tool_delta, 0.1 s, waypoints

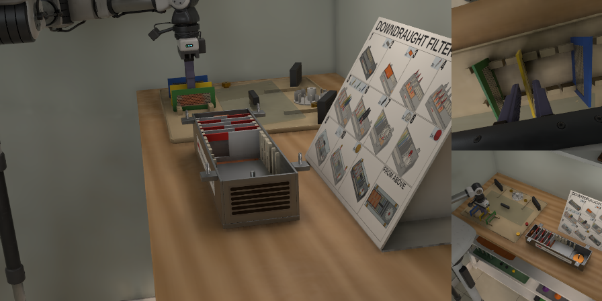R -115 370 1758, 0 100 0, -14 0 99, 20. Base. Camera 1232, -2 30 95, 100 6 0

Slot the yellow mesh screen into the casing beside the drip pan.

R500500509501499499500 B500500500
